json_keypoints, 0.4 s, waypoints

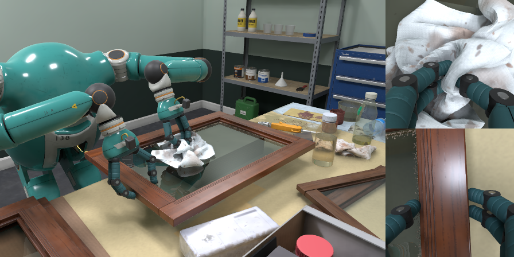R 621 -64 880, 41 11 -90, -5 -99 -15, 54, tips 0 -44 145, 12 27 146, -12 28 147. L 533 164 893, 42 6 -91, 12 -99 -1, 0, tips 0 9 146, 12 -3 148, -12 -4 146. Camera 1195 -446 1304, -66 65 -37, 70 71 0
{"right": {"points": [571.6, -77.8, 988.9, 622.9, -27.7, 885.9, 619.3, -100.7, 875.0], "thumb": [0.0, -43.5, 144.8], "index": [11.5, 27.3, 146.4], "middle": [-11.5, 27.8, 146.6]}, "left": {"points": [483.4, 156.3, 1002.2, 534.4, 153.7, 893.2, 532.1, 173.6, 893.5], "thumb": [0.0, 9.0, 145.7], "index": [11.5, -3.3, 147.6], "middle": [-11.5, -4.1, 146.3]}}

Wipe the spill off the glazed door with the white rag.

{"right": {"points": [572.2, -77.0, 988.4, 622.9, -35.1, 883.8, 620.0, -93.4, 875.7], "thumb": [0.0, -13.9, 138.9], "index": [11.5, 5.4, 139.4], "middle": [-11.5, 5.1, 139.6]}, "left": {"points": [526.8, 156.1, 999.2, 577.5, 153.9, 890.1, 575.2, 173.7, 890.4], "thumb": [0.0, -18.4, 129.7], "index": [11.5, 19.8, 134.7], "middle": [-11.5, 16.0, 135.0]}}
